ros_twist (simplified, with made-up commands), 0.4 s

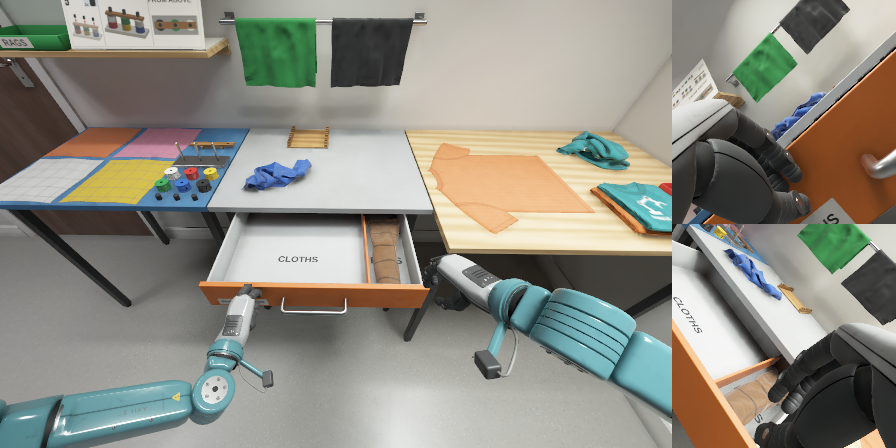R 433 -184 861, 27 10 -96, 89 35 29, 20, tips 15 29 124, 21 64 126, 4 64 125. L 497 196 708, 71 0 -70, -70 1 -71, 9, tips 15 -34 125, 21 -59 125, 4 -58 126. Base. Head 0 45. Camera 179 0 1291, 71 0 -71, 0 -100 0

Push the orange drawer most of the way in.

right_twist: {linear: {x: 0.000, y: 0.000, z: 0.000}, angular: {x: 0.00, y: 0.00, z: 0.00}}
right_gripper: {position: 0.020}
right_thumb: {thumb_x: 0.000, thumb_y: 0.000, thumb_z: 0.000}
right_index: {index_x: 0.000, index_y: 0.000, index_z: 0.000}
right_middle: {middle_x: 0.000, middle_y: 0.000, middle_z: 0.000}
left_twist: {linear: {x: 0.098, y: -0.001, z: 0.000}, angular: {x: 0.00, y: 0.00, z: 0.00}}
left_gripper: {position: 0.011}
left_thumb: {thumb_x: 0.000, thumb_y: 0.000, thumb_z: 0.000}
left_index: {index_x: 0.000, index_y: 0.000, index_z: 0.000}
left_middle: {middle_x: 0.000, middle_y: 0.000, middle_z: 0.000}
cmd_vel: {linear: {x: 0.000, y: 0.000}, angular: {z: 0.000}}
head: {pan: 0.00, tilt: 0.00}
